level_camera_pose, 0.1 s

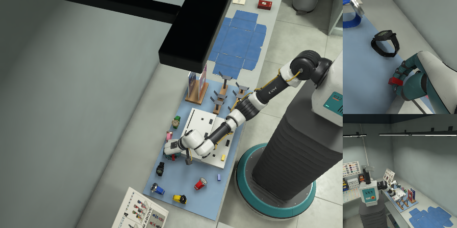R -85 1363 523, 0 100 0, -100 0 6, 11, tips 15 32 124, 24 56 126, 6 59 125, -10 40 66, -21 39 59. Base. Camera 1397, -6 87 49, 100 7 0
R479841381500600500400500506011t500500500i500500500m500500500r500500500l500500500 B500500500

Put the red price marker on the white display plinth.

R479840380500600500400500505000t502515495i499492497m500495498r500500497l501500497
